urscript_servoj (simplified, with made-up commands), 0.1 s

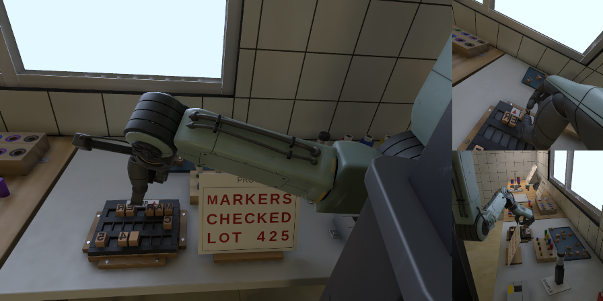R joints -93 -5 104 -32 -82 81, 154 441 72, -8 19 -98, 96 28 -3, 7, tips 23 38 129, 24 73 131, 8 54 77, -13 51 68. Torso joints 730. Base. Camera -239 199 470, 83 14 -54, 22 -97 8
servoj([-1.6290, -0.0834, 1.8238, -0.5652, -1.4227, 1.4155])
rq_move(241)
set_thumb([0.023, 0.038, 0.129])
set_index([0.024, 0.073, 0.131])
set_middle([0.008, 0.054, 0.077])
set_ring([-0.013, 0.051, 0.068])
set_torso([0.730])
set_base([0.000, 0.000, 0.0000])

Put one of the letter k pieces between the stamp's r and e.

servoj([-1.6417, -0.0974, 1.8146, -0.5556, -1.3986, 1.4200])
rq_move(255)
set_thumb([0.023, 0.045, 0.126])
set_index([0.025, 0.066, 0.127])
set_ring([-0.013, 0.050, 0.069])
set_base([0.000, 0.000, -0.0001])
